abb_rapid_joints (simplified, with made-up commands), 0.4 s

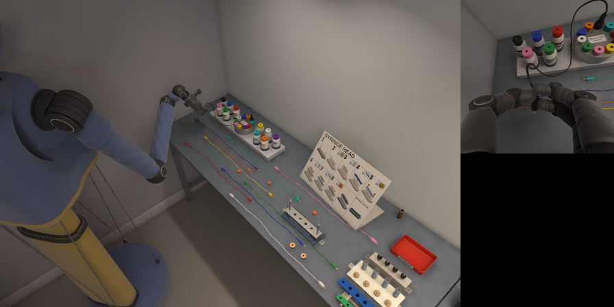R joints 15 13 -5 102 49 -85 97, 837 -442 182, 50 -26 -83, -72 -66 -22, 0, tips 0 -14 161, 15 2 159, -15 11 161. Torso joints 925. Base. Camera -709 -1126 1402, 67 24 -70, 23 -97 -10
MoveAbsJ [15.1,13.3,-5.4,101.9,48.9,-84.9,96.7], v10, fine, tool0;
g_MoveTo 0.0;
Set_thumb [0.0,-13.6,160.6];
Set_index [15.2,1.5,159.1];
Set_middle [-15.2,10.6,160.6];
Set_torso [925.2];
Set_base [0.0,0.0,0.0];

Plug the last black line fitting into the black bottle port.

MoveAbsJ [16.5,6.8,2.6,98.1,33.0,-61.5,92.3], v300, fine, tool0;
Set_thumb [0.0,10.2,142.5];
Set_index [15.2,-13.5,148.1];
Set_middle [-15.2,-10.5,148.6];
